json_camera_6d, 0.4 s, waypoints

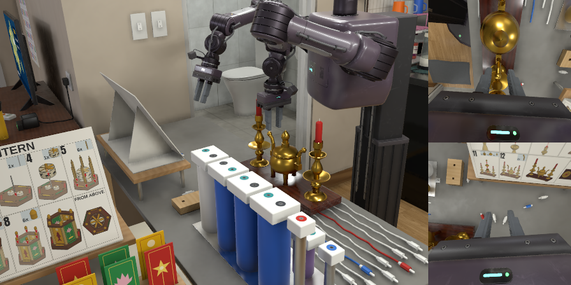R -52 -164 1556, -28 95 12, -64 -28 72, 30. L 204 -60 1427, 4 91 40, -88 23 -43, 30. Base. Camera 733, -5 -92 -39
{"right": {"position": [-0.052, -0.164, 1.556], "rotation": [-0.720, -0.124, -0.683, -0.636, -0.276, 0.721], "gripper": 0.030}, "left": {"position": [0.204, -0.060, 1.427], "rotation": [0.482, 0.334, -0.810, -0.875, 0.231, -0.425], "gripper": 0.030}, "base": [0.000, 0.000, 0.000]}

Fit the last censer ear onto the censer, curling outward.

{"right": {"position": [-0.053, -0.164, 1.556], "rotation": [-0.720, -0.124, -0.683, -0.636, -0.276, 0.721], "gripper": 0.030}, "left": {"position": [0.190, -0.070, 1.368], "rotation": [0.122, 0.339, -0.933, -0.991, 0.098, -0.094], "gripper": 0.030}, "base": [0.000, 0.000, 0.000]}
